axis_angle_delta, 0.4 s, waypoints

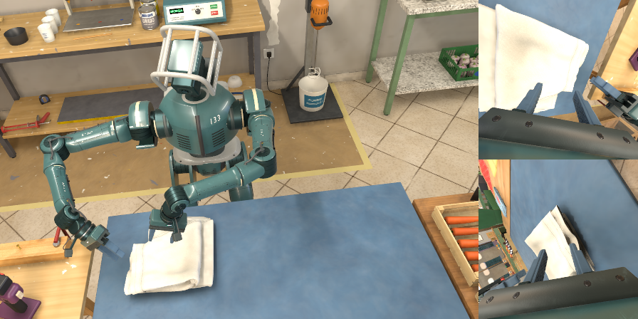R 484 -317 114, 36 64 -68, -31 -61 -73, 44. L 475 -156 173, 0 -40 -92, 1 -92 40, 60. Base. Camera 1245 93 1289, -70 3 -72, 10 99 -6

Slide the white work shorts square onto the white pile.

right position: -5.0 2.7 3.4; rotation: -0.88 0.23 0.40 11.0; gripper: 4.7
left position: 1.4 2.6 0.6; rotation: 1.00 -0.06 0.00 3.2
base: 0.0 0.0 0.0
